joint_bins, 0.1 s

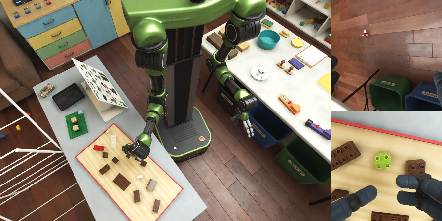R joints 34 -9 112 -43 -108 -90, 293 -456 865, -2 -3 -100, 72 69 -3, 22, tips 0 -20 129, 12 19 131, -12 19 130. L joints 3 -24 126 0 -109 0, 369 236 873, 55 3 -84, -83 -5 -55, 126, tips 0 75 145, 12 -74 147, -12 -73 147. Torso joints 680. Base. Camera 709 -360 2107, -46 13 -88, 34 94 -3

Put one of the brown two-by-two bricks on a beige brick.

122 130 123 129 127 134 44 128 128 128 128 128 128 128 128 128 128 128 128 128 128 128 255 128 128 128 128 128 128 128 128 128 128 128 128 128
